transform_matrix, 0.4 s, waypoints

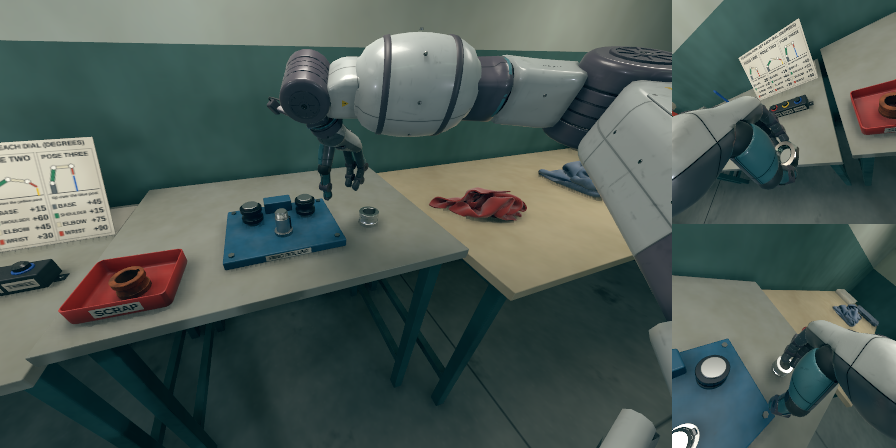R 723 -332 143, 1 1 -100, 31 -95 -1, 66, tips 22 15 153, 29 102 155, 6 101 155. L 669 406 170, 1 0 -100, -99 -17 0, 44, tips 22 -25 153, 30 -89 155, 6 -89 155. Camera 254 -45 398, 72 -42 -56, -51 -86 0
right matrix: 0.952 0.306 0.011 0.723 0.306 -0.952 0.014 -0.332 0.014 -0.010 -1.000 0.143; gripper: 0.066; thumb: 0.022 0.015 0.153; index: 0.029 0.102 0.155; middle: 0.006 0.101 0.155
left matrix: 0.170 -0.985 0.006 0.669 -0.985 -0.170 -0.004 0.406 0.005 -0.005 -1.000 0.170; gripper: 0.044; thumb: 0.022 -0.025 0.153; index: 0.030 -0.089 0.155; middle: 0.006 -0.089 0.155

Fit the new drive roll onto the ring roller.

right matrix: 0.994 0.113 0.010 0.715 0.112 -0.994 0.013 -0.429 0.012 -0.012 -1.000 0.126; gripper: 0.067; thumb: 0.022 0.014 0.153
left matrix: 0.170 -0.985 0.005 0.669 -0.985 -0.170 -0.003 0.406 0.003 -0.004 -1.000 0.171; gripper: 0.029; thumb: 0.024 -0.052 0.147; index: 0.029 -0.072 0.150; middle: 0.006 -0.081 0.152
